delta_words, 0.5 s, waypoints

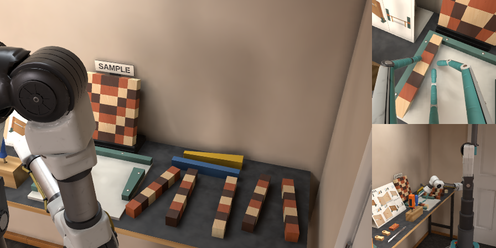R -365 828 1086, -5 79 61, 92 28 -28, 37, tips 0 -45 200, 14 8 200, -13 7 199. Base. Camera 878, 1 53 85, 100 -2 0

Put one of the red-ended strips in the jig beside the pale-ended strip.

R right 26 up 33 near 11 tipaway 1 cw 2 tipright 2 close 1t500501500i500500500m500500500 B500500500
